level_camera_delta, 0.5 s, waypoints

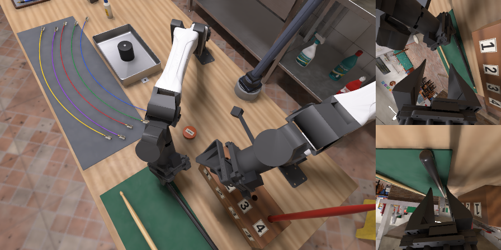R -17 639 143, 27 73 -62, 75 24 61, 30. L 83 474 144, -71 67 -22, 70 68 -21, 55. Camera 1471, 7 88 46, 100 -8 0

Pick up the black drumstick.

R499508494498500500501 L500500500500500500500
